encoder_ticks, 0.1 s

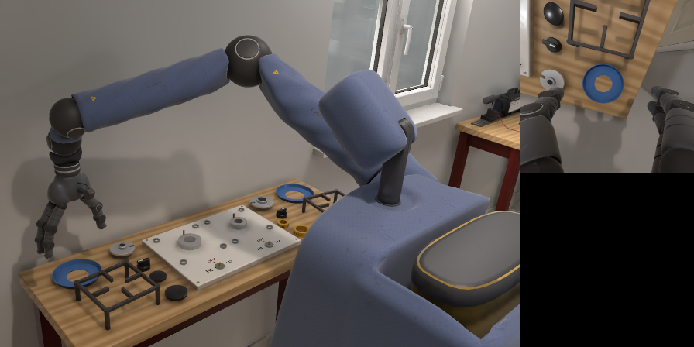R joints 121 -11 -121 73 -62 40 73, 793 265 127, -1 0 -100, -23 97 0, 149, tips 0 -87 177, 15 85 178, -15 85 178. Torso joints 623. Base. Camera -396 716 871, 67 -62 -41, -66 -75 6
3426,1921,671,2881,1339,2498,2875,149,0,-87,177,15,85,178,-15,85,178,623,0,0,2048

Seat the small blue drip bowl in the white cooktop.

3384,1907,642,2837,1359,2481,2833,150,0,-87,176,15,86,178,-15,86,178,623,0,0,2048
